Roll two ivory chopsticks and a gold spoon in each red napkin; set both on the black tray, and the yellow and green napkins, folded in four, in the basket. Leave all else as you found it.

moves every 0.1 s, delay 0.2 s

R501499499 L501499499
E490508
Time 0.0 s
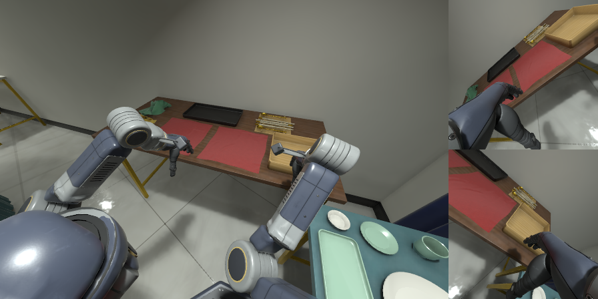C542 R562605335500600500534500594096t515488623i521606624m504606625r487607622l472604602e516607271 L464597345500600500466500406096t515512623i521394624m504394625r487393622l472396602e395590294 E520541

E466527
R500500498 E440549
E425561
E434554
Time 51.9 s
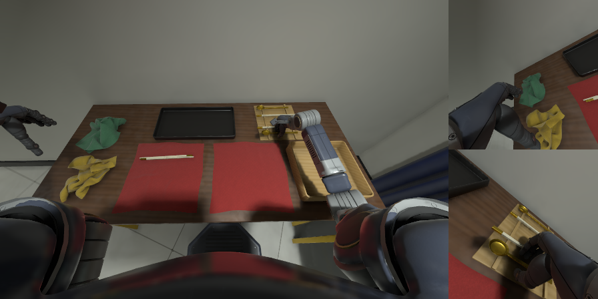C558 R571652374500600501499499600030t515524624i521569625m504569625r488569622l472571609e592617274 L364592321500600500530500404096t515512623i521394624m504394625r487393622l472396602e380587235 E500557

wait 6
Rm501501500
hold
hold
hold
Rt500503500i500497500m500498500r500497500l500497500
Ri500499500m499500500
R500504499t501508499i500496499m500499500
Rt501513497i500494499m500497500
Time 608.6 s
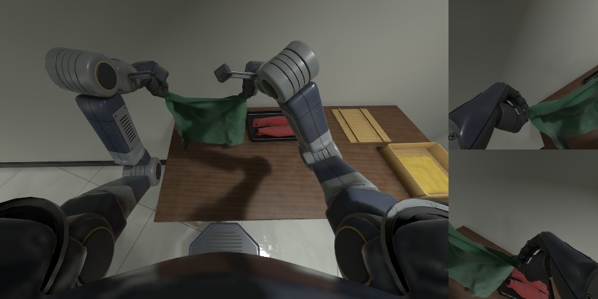C558 R519576351492595530501470596001t516542622i521556624m504559624r487555622l473558610e571596308 L453577352508595530499530405000t516458622i521444624m504442624r488445621l472444610e438610299 E500557

hold
hold
hold
hold
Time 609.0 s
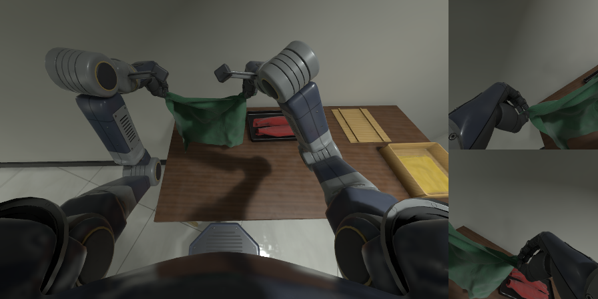C558 R519576351492595530501470596001t516542622i521556624m504559624r487555622l473558610e571596308 L453577352508595530499530405000t516458622i521444624m504442624r488445621l472444610e438610299 E500557

hold
hold
hold
hold
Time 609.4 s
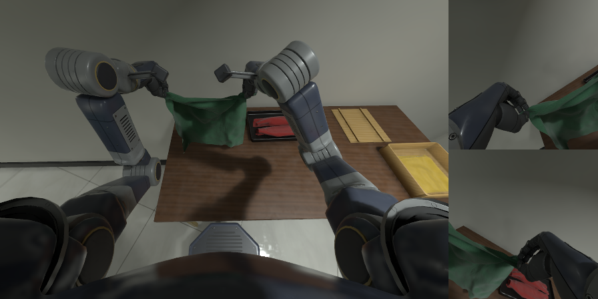C558 R519576351492595530501470596001t516542622i521556624m504559624r487555622l473558610e571596308 L453577352508595530499530405000t516458622i521444624m504442624r488445621l472444610e438610299 E500557

hold
hold
hold
hold
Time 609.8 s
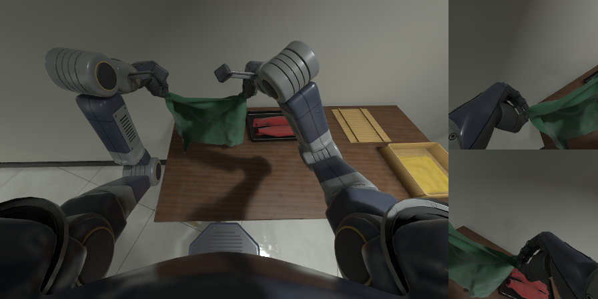C558 R519576351492595530501470596001t516542622i521556624m504559624r487555622l473558610e571596308 L453577352508595530499530405000t516458622i521444624m504442624r488445621l472444610e438610299 E500557

hold
R500500496 L500500495499500500500
R500501492499499501500 L500501491499500499500e495500498
R501503485498499501500 L501501486499500499500e473497495
R501503480497500501500e508497499 L501503481498500499500e453493491
R500504476497500502500e525482502 L500505476496501498500e446488488
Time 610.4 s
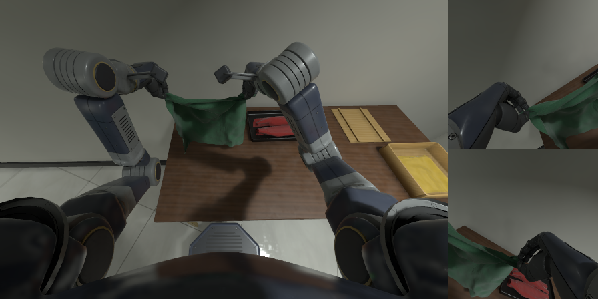C558 R519577350492595529500471596001t516542622i521556624m504559624r487555622l473558610e571597307 L453577350508595529500529404000t516458622i521444624m504442624r488445621l472444610e437610298 E500557

R501505473496500502500e536472502 L500506472495501498500e450486486
R503507470495499502500e534471501 L501507470495500498500e456486484
R503508470494499502500e528474499 L501508470495500498500e462486483
R503509471494500502500e522478498 L501509470494501498500e469488484
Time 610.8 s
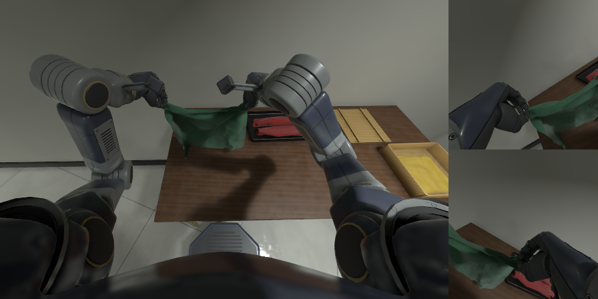C558 R519579340489596525501475597001t516542622i521556624m504559624r487555622l473558610e580591308 L454579341510596524500524403000t516458622i521444624m504442624r488445621l472444610e416606294 E500557

R502509472495500501500e517482498 L501508472494501498500e475490485
R501509475495499501500e512488497 L500509475495501498500e481493486
R501509479495499501500e509493497 L500509479495500498500e486496487
R501509485495500501500e507496497 L501509485496500499500e491499489
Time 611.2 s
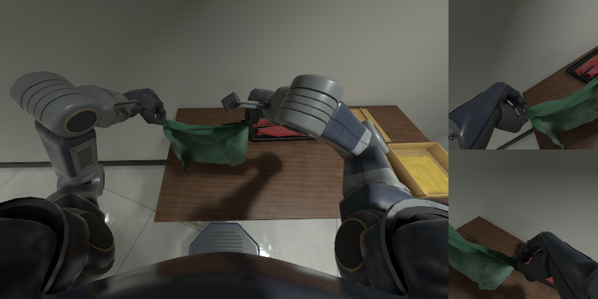C558 R520583328487598517501483598001t516542622i521556624m504559624r487555622l473558610e590581307 L454583328513598517500517401000t516458622i521444624m504442624r488445621l472444610e402601287 E500557

R501509490496500501500e507498496 L501508490496501500500e493500491
R501509495497500501500e508499495 L501509495497501500500e495502491
R501510499497500500500e509500494 L500510500497500500500e495503490
R500511502e509500494 L500511502e496503490
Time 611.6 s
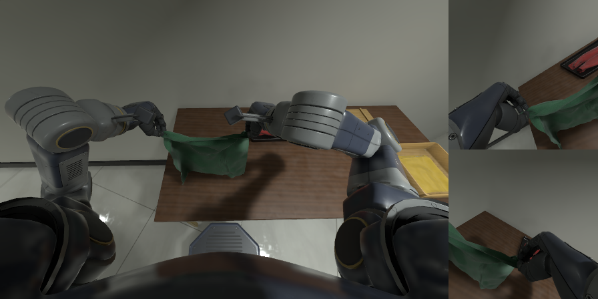C558 R520588321485598511501489599001t516542622i521556624m504559624r487555622l473558610e593578306 L454588321515598510499510401000t516458622i521444624m504442624r488445621l472444610e397600282 E500557

R500511504498500500500e509500493 L500511503498500500500e496503490
R501511504498500500500e510499493 L500511504498500500500e496502491
R500510505498500500500e509498494 L500510505498500500500e496501492
R500509506498500500500e508497495 L501509506498500500500e496499495
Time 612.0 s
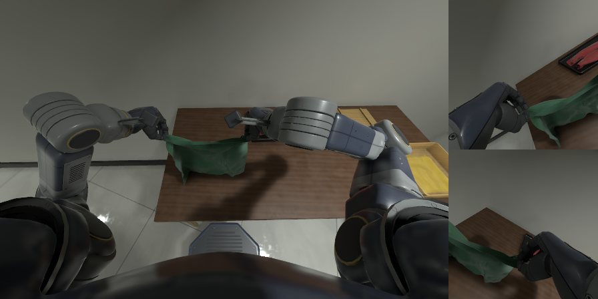C558 R520592321485599507501493600001t516542622i521556624m504559624r487555622l473558610e597578304 L454592321515599507499507400000t516458622i521444624m504442624r488445621l472444610e395601277 E500557

R500508508e508495495 L500508508e495496496
R501507511499500500500e508492496 L500507511499500500500e494493497
R501506513498500499500e505494498 L500506513498500501500e496493502
R500505515e501499499 L500505515e500496506
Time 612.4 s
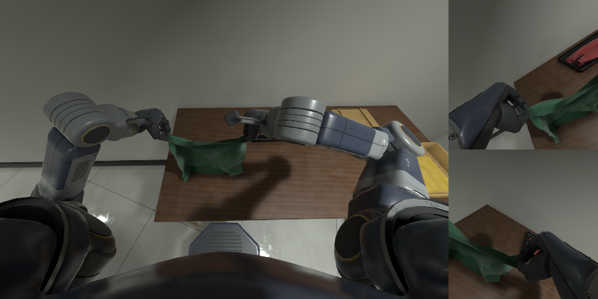C558 R520597325485599504500496600001t516542622i521556624m504559624r487555622l473558610e600576302 L454597325515599504499504400000t516458622i521444624m504442624r488445621l472444610e393600274 E500557

R500505516499500499500e500502500 L501505516499500501500e502498507
R500505516499500499500e500503500 L501506516499500501500
R500506516499500499500e498501501 L501506516499500501500
R500506515e498501501 L500506515
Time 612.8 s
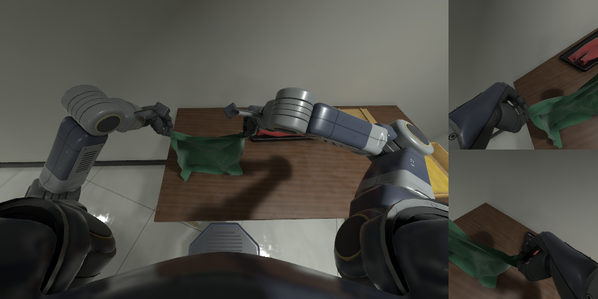C558 R520600331487599501501499600001t516542622i521556624m504559624r487555622l473558610e601575301 L454600332513599501499501400000t516458622i521444624m504442624r488445621l472444610e393598276 E500557

R500506515e499502500 L501506515500500501500
R500507514500500499500 L500507514
R501509514 L501508514
R500510515 L501510515501500501500
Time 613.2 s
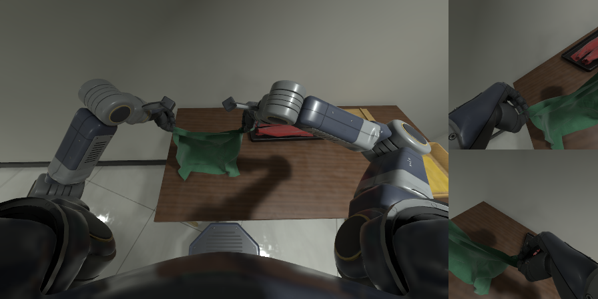C558 R520603339488599500500500600001t516542622i521556624m504559624r487555622l473558610e601576301 L454603339512599499499499400000t516458622i521444624m504442624r488445621l472444610e394598279 E500557

R500510515e495509500 L500510515
R500509514500500499500e495509501 L500510514500500501500
R501509512 L501509512
R501507508 L501506508
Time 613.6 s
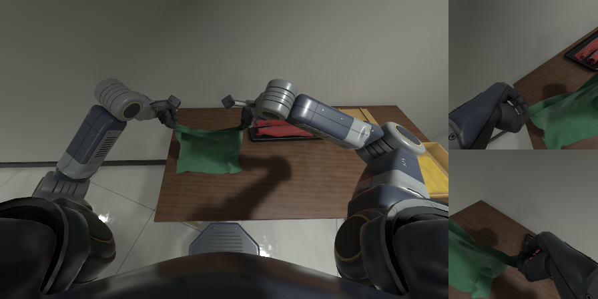C558 R520607345489599500500500600001t516542622i521556624m504559624r487555622l473558610e600578301 L454607346511599500499500400000t516458622i521444624m504442624r488445621l472444610e395599280 E500557

R500504505501500500500 L500503505
R500501502 L500501502
hold
hold
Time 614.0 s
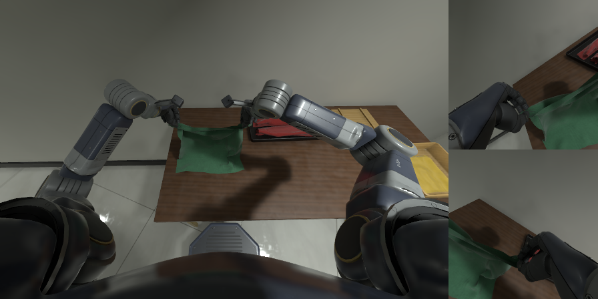C558 R520610350490599500501500600001t516542622i521556624m504559624r487555622l473558610e599580301 L454610350510599499499499400000t516458622i521444624m504442624r488445621l472444610e397599281 E500557

hold
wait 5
R500502502 L500501502
R500504507 L500504507
R499508513 L499508512
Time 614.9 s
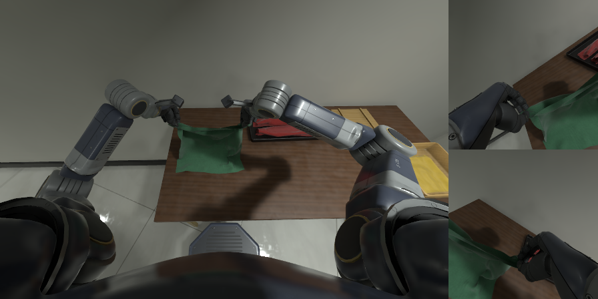C558 R520610350490599500501500600001t516542622i521556624m504559624r487555622l473558610e598580301 L454610351510599500499500400000t516458622i521444624m504442624r488445621l472444610e397599281 E500557

R499511517 L499511517
R499512521 L499513521e503499506
R499513522 L499513522
R499514521 L499513522
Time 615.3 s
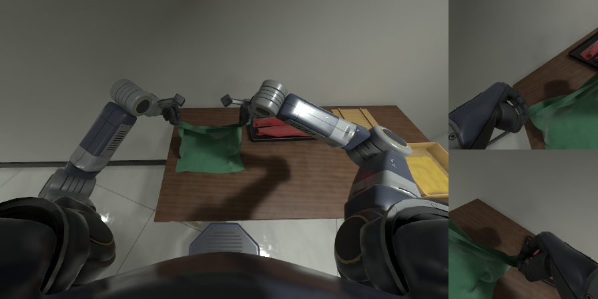C558 R520614356490599500500500600001t516542622i521556624m504559624r487555622l473558610e597582302 L454614356510599499499499400000t516458622i521444624m504442624r488445621l472444610e398600282 E500557

R499513520e493501504 L499513521
R499512519 L499512519
R499510518 L499511517
R500511517 L499511517
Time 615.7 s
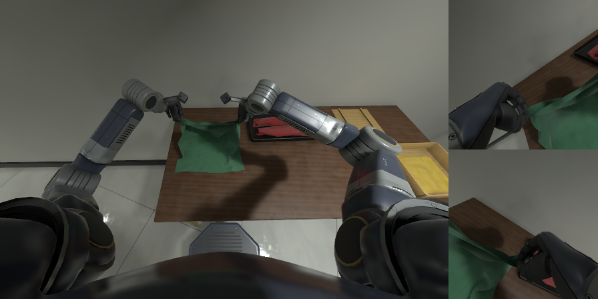C558 R519620365490599499500501600001t516542622i521556624m504559624r487555622l473558610e594583303 L453620366510599499499499400000t516458622i521444624m504442624r488445621l472444610e400600285 E500557

R500510518 L499510517
R500511517 L499510517
R499511516 L500510516
R499510514 L500510514
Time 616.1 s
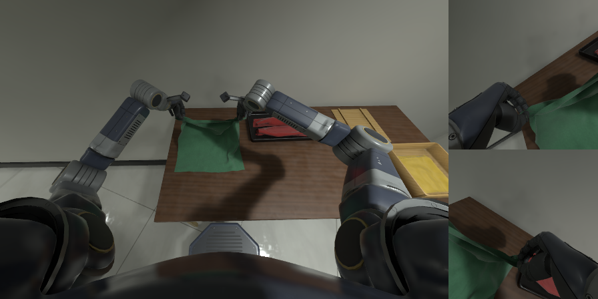C558 R519625374490599500500500600001t516542622i521556624m504559624r487555622l473558610e591584305 L453625374510599499499499400000t516458622i521444624m504442624r488445621l472444610e403600288 E500557

R500510513e493499505 L499510513e504497507
R500510512 L499510512e504497507
R500510512 L500511511e506499507
R499511511 L500511511e506500506
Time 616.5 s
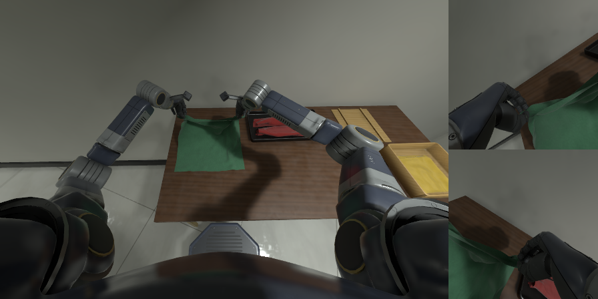C558 R518630381490599500500500600001t516542622i521556624m504559624r487555622l473558610e587585307 L453630381510599499499499400000t516458622i521444624m504442624r488445621l472444610e405599291 E500557

R499511509 L500510510
R500508507 L499508507
R500505504 L500505504
hold
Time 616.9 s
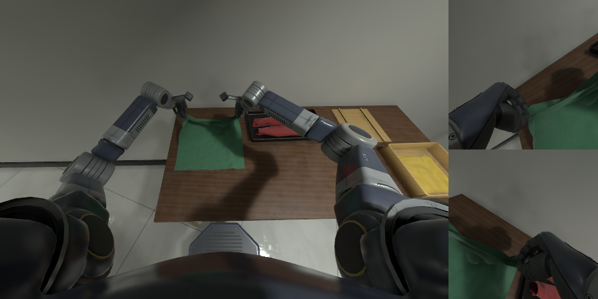C558 R518635386490599500500500600001t516542622i521556624m504559624r487555622l473558610e584586308 L452635386510599499499499400000t516458622i521444624m504442624r488445621l472444610e407598293 E500557

hold
R501499499
hold
L500500499
hold
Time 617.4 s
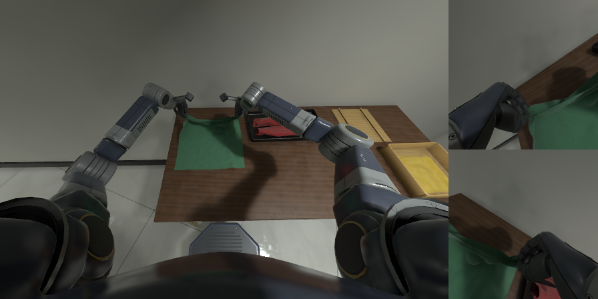C558 R518636387490599500500500600001t516542622i521556624m504559624r487555622l473558610e583586308 L452636388510599500499500400000t516458622i521444624m504442624r488445621l472444610e408599294 E500557

L500499498
R500500496 L500500495501499501500
R499501492501499499500 L499501490501498501500
R498502488501498499500 L498502484501498501500
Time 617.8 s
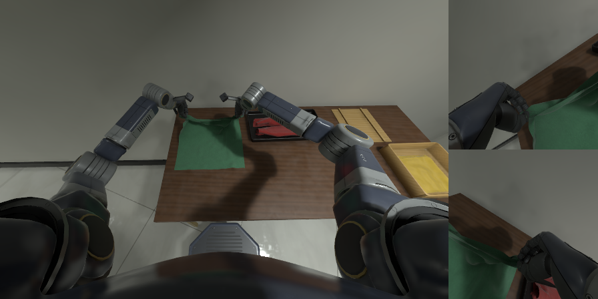C558 R518636387490599500501500600001t516542622i521556624m504559624r487555622l473558610e583586308 L452636388510599500499500400000t516458622i521444624m504442624r488445621l472444610e408599293 E500557

R497503484501497499500 L498502480501498501500
R498504482502498499500 L499503478502498501500
R499503482502499499500 L499503477
R499503481502499500500e508504493 L499503478501499501500e495508483
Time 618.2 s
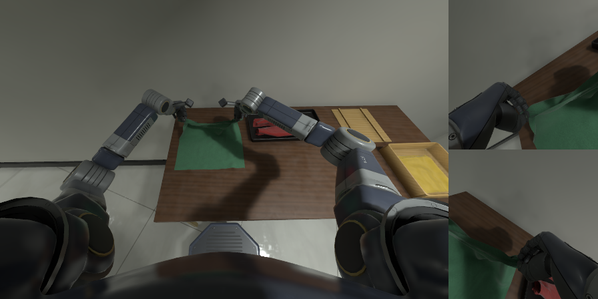C558 R517638382491600501497498600001t516542622i521556624m504559624r487555622l473558610e585588307 L451638381509600502503502400000t516458622i521444624m504442624r488445621l472444610e406602289 E500557

R500502480 L500503478502500501500e495507483
R500502478502500500500 L500502478502500500500
R500502477502500500500 L500502477502500500500
R500502477502500500500 L500502477502500500500
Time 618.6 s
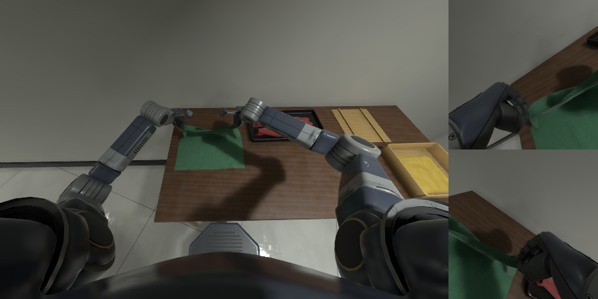C558 R517639374492600504496495600001t516542622i521556624m504559624r487555622l473558610e589591303 L451640372508600505503505400000t516458622i521444624m504442624r488445621l472444610e404607280 E500557

R501503477502500500500 L500503478502500500500
R500504477502500500500e507508490 L500504478502500500500
R500506478503500500500e507507490 L500505478503500500500
R501507479503500500500 L500507478503500500500
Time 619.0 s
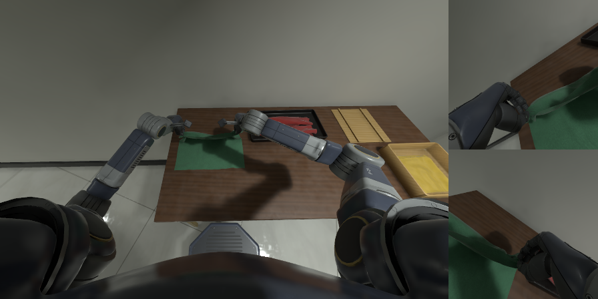C558 R516641365491599508496492600001t516542622i521556624m504559624r487555622l473558610e592595298 L451641363508599509504508400000t516458622i521444624m504442624r488445621l472444610e404613271 E500557

R500508479503500500500 L501508479503500501500e504510475
R500509480503500500500 L501509480503500501500
R500510481503500500500 L500510482502500500500
R500511483503500500500 L500511484502500500500
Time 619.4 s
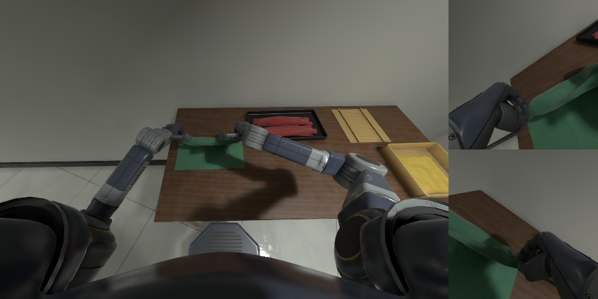C558 R516644356491599513497487599001t516542622i521556624m504559624r487555622l473558610e595599293 L451644354507599514504513401000t516458622i521444624m504442624r488445621l472444610e406619259 E500557

R500512485502500500500 L500512485503501500500
R500513486502500500500 L500513485503501500500
R500513487503500500500e502507490 L500513487502500500500
R500511490 L500510490
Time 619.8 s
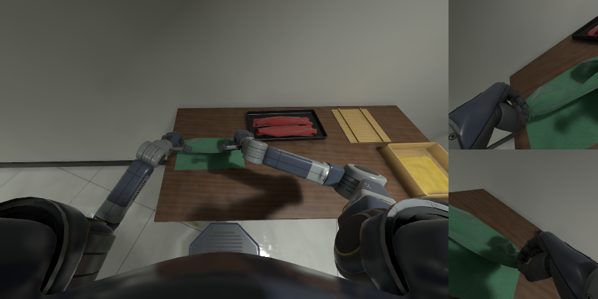C558 R516648350491598516497483599001t516542622i521556624m504559624r487555622l473558610e596604287 L451649348507598517503517401000t516458622i521444624m504442624r488445621l472444610e409622247 E500557

R500508493501500500500 L501507493501500500500
R501504496 L500504496
L500501498
hold
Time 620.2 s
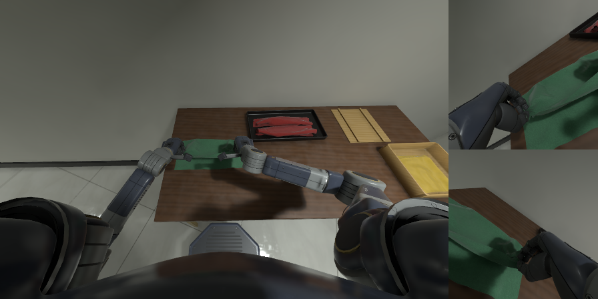C558 R516654346491598519497480598001t516542622i521556624m504559624r487555622l473558610e596607284 L451654344507598520503520402000t516458622i521444624m504442624r488445621l472444610e410623240 E500557

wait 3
R500502497 L500502497
R500505494 L499505495
R501508491 L499507492e491494495
R501509490 L499509490e484490496
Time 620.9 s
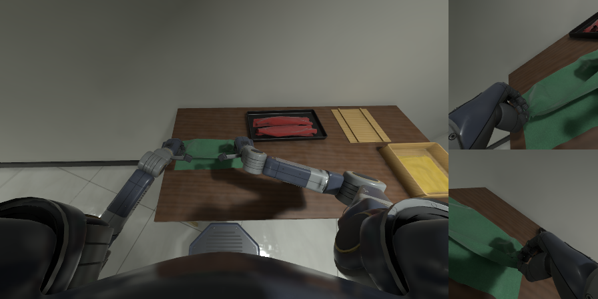C558 R516654346491598519497480598001t516542622i521556624m504559624r487555622l473558610e597607283 L451654343507598520503519402000t516458622i521444624m504442624r488445621l472444610e410623239 E500557

R501510489 L499510490500501500500e485490496
R501510490500501500500 L500510491e489492496
R501509491 L500509492e492493498
R501508493499500500500 L500508493499500500500e492494500
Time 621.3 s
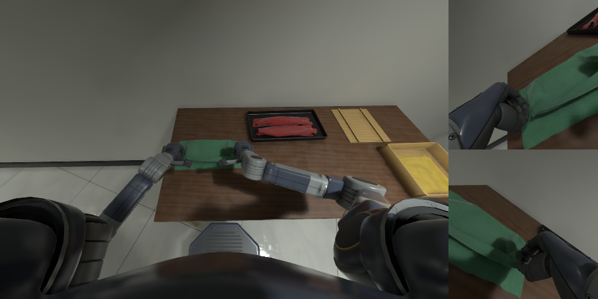C558 R517658342491598519497480598001t516542622i521556624m504559624r487555622l473558610e597609280 L450658340507598520503520402000t516458622i521444624m504442624r488445621l472444610e405619237 E500557

R500507494497500500500 L500507493498500500500e492495503
R500507494497500500500 L501507494497500500500e492495506
R500505495498500500500 L501505496497500500500e492494507
R500503497498500500500 L500503497498500500500e493494506
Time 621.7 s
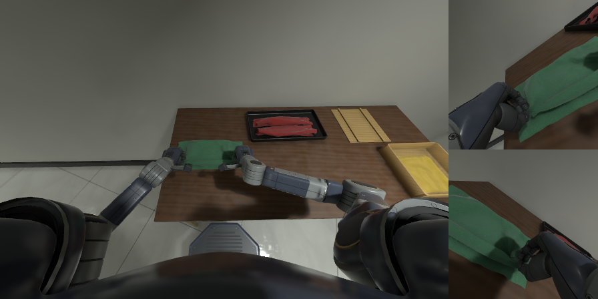C558 R517662339491598517498482598001t516542622i521556624m504559624r487555622l473558610e597610279 L450662337507598518503518402000t516458622i521444624m504442624r488445621l472444610e401616237 E500557

R500501498
hold
L501499499
hold
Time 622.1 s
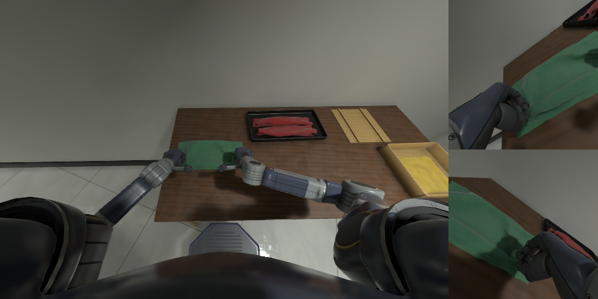C558 R517664338491599515498485599001t516542622i521556624m504559624r487555622l473558610e597611278 L450664336507599515503515401000t516458622i521444624m504442624r488445621l472444610e399614239 E500557

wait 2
R501500499499500500500 L500500498499500500500
R501501498498500500500 L500500498497500500500
R501501497497500500500t500501500i499499500r500501500l500501500 L500500497497500500500t500501500i500501500r500498500l500498500
R500500497496500500500t500493502i500504501m500503501r500506500l499506500 L500501497497500500500t500508502i500496501m500496501r499493500l500494500
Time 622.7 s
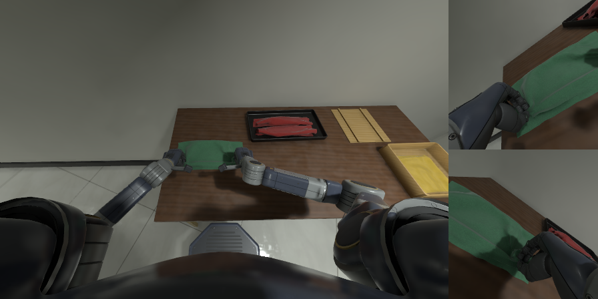C558 R517664338492599514498486599001t516542622i521556624m504559624r487555622l473558610e597610279 L450664336507599514503514401000t516458622i521444624m504442624r488445621l472444610e399614239 E500557

R500499498t499486502i500510501m500507501r500509500l499509500 L499500497497500500500t499514502i500490501m500492501r500491500l500492500
R501499498499500500500t499489502i500507501m500504501r500507500l500507500 Lt499510502i500492501m500494501r500492500l500493500
R501500498499500500500t500488501i500510501m500508501r500510500l501509500 Lt500511501i500490500m500492500r500490500l501492500
R501499498t500496500i500503500m500503500r500504500l500504500 L500499498499500500500t500505500i500496500m500496500r500495500l500493500
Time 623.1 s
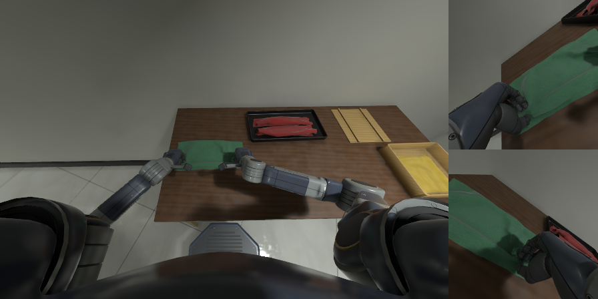C558 R517664337492599509498490600016t515533624i521563625m504564625r487562622l472565610e597610279 L450664335507599509503509400016t515468623i521437625m504437625r488438621l472437610e398614241 E500557

R501499498t500491500i500508500m500508500r500509500l500509500 Lt500509500i500492500m500492500r500492500l500490500
R501499498499500500500t500498500i500502500m500502500r500502500l500502500 L500499498t500504500i500497500m500497500r500497500l500495500
R501499498t500492500i500507500m500507500r500507500l500507499 L499499498t500507500i500494500m500494500r500493500l500493500
R501498498t500497500i500503500m500502500r500502500l500502499 L499498498t500504500r500496500l500496500
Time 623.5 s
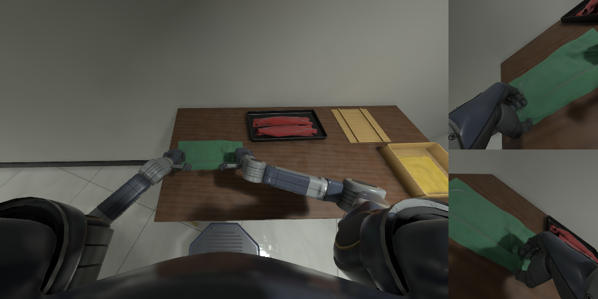C558 R517664336492599508498491600033t515523624i521570625m504571625r487572622l473574610e597610279 L450664334507599508503508400033t515477624i521429625m504429625r488428622l473427610e397613242 E500557

R502497497t500494500i500506500m500505500r500505500l500506500 L499496497t500505500i500495500m500495500r500495500l500495499
R503495497t500497500i500503500l500503500 L498495496t500504500i500496500m500496500r500497500l500497499
R504492497t500496500i500504500m500504500r500504500l500504500 L497493496l500497500
R504490496r500503500 L496491496t500502500i500498500m500498500r500498500
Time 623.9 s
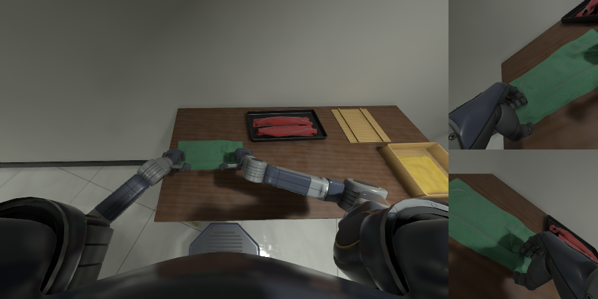C558 R518663335492599508498492600043t515518624i521576625m504576626r487576622l473579609e598609279 L449663334507599508503508400044t515483624i521423625m504423625r488423622l473421609e397613241 E500557

R504489496i500502500m500502500 L496489496l500499500
R504489496t500498500l500501500 L497488497t500501500l500499500
R503486497i500501500r500501500e504494504 L498486497r500499500
R502484498m500501500l500501500 L498484497499500500500t500501500i500499500m500499500
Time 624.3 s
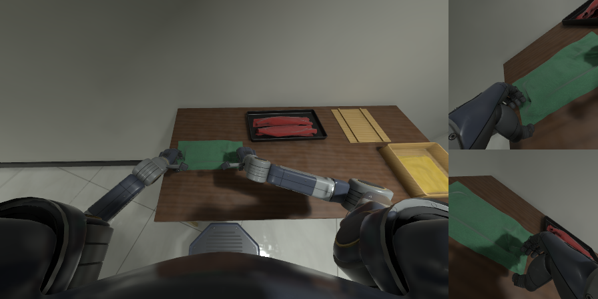C558 R519660334492599508497492600049t515515624i521579625m504579626r487579622l473581609e599608278 L448660332507599508503508400049t515485624i521421625m504421625r487421622l472419609e395611240 E500557

R502482498499500500500 L498481498
R502480498 L498480498499500500500
R502480497499500500500 L499480497498500500500
R502482497498500500500i500501500 L500481497r500499500
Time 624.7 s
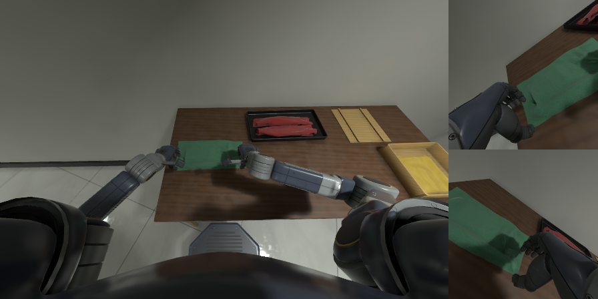C558 R520653334491599507498493600051t514514624i521579625m504580626r487580622l473582609e601606280 L446653332508599508503507400051t515486624i521420625m504420625r487420621l472418609e393609240 E500557

R501486498 L499486498
R501490499 L500490499
L500495499499500500500
R500498499
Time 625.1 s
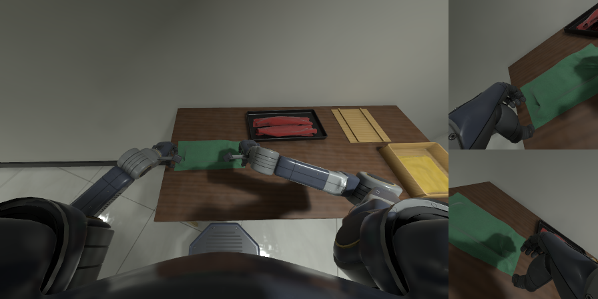C558 R521645333491600505498495600052t515514624i521580625m504580626r487580622l473583609e602604281 L446645331508600506503506400051t515486624i521420625m504420625r487419621l472418609e391606243 E500557

Re500497503
hold
hold
R500500501500499500500 L501500499500502500500
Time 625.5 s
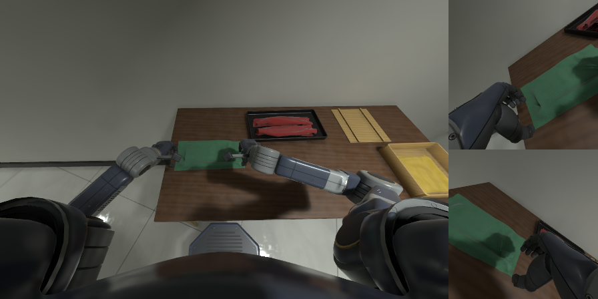C558 R521644333492600505497495600052t515514624i521580625m504580626r487580622l473583609e602603282 L446644331508600505503505400051t515486624i521420625m504420625r487419621l472418609e390606243 E500557

R499500503500497500500r500501500 L502500500500503500500t500501500l500499500
R498500506500494499500 L503500500501505500500e494492504
R496500508500492499500t500499500m500501500l500501500 L504500501501507500500i500499500m500499500
R495501511500490500500 L505500501500510501500
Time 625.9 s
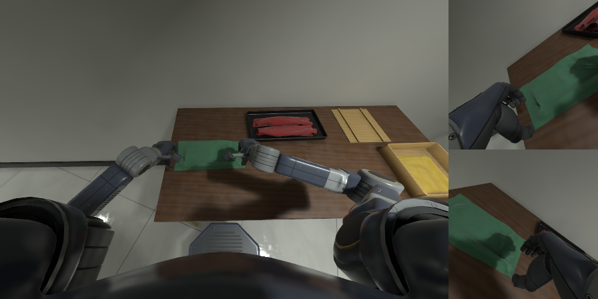C558 R520644334492600505494495600052t515514624i521580625m504580626r487581622l473583609e602602283 L446644331508600505500505400051t515486624i521420625m504420625r487419621l472417609e390605244 E500557

R494501513500488500500i500501500r500501500 L506500501500512501500t500501500r500499500
R493501515500486499500 L508501501500513501500
R491501516500484499500t501499500m500501500l500501500 L509501501500514501500i500499500l500499500
R490502517500483500500e500480516 L509502502500516501500
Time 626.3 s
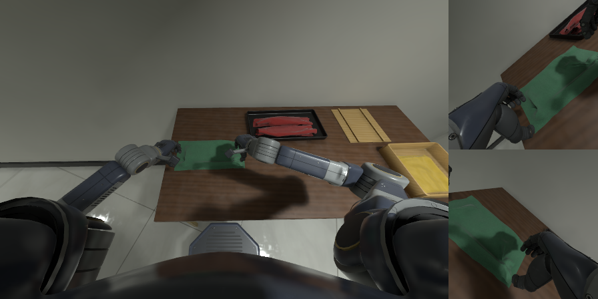C558 R518645339492600503478496597053t514513624i521581625m504581626r487581622l473583609e603599286 L449645332507600504484505401053t515487624i521419625m504419625r487419621l472417609e386600246 E500557

R490501518500482500500i500501500r500501500 L510502502500517501500t500501500m500499500r500499500
R490501518500482500500t500499500 L510502502500517501500
R490501517500482500500m500501500 L511502502500518501500i500499500
R490502516500482499500 L511502501500518501500
